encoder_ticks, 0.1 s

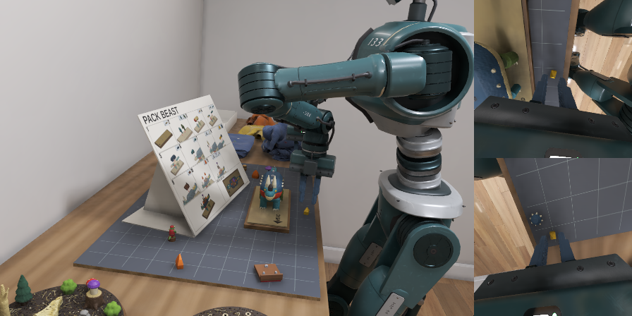R joints 84 93 -121 131 -116 62 -46, 252 -364 49, 0 2 -100, 100 1 0, 22. L joints 82 10 -117 125 -114 73 20, 227 12 54, 1 0 -100, -98 18 -1, 22. Torso joints 459. Base. Camera 281 1112 461, 12 -95 -28, -99 -15 7
3004,3101,668,3537,732,2751,1526,22,2977,2162,720,3470,747,2875,2281,22,459,0,0,2048

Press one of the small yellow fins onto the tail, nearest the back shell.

3004,3100,668,3537,731,2751,1529,22,2971,2162,715,3466,739,2872,2281,22,459,0,0,2048
